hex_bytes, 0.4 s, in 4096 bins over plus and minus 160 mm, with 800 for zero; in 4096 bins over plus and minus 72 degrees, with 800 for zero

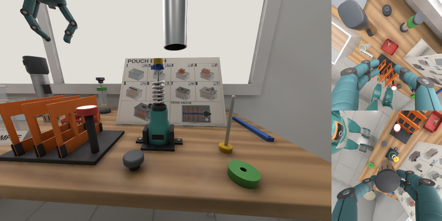R 19 -186 251, 0 100 -1, -50 1 86, 37, tips 0 -27 145, 12 28 146, -12 26 146. L -347 -137 399, 1 100 0, 85 -1 53, 32, tips 0 25 146, 12 -24 147, -12 -24 146. Base. Camera 166, 0 26 97, 100 0 0

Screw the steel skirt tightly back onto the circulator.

79DA3B8007FE7FB573D23800800800800800800800800800800800800800800800BDD800800800800800800800800800800800800
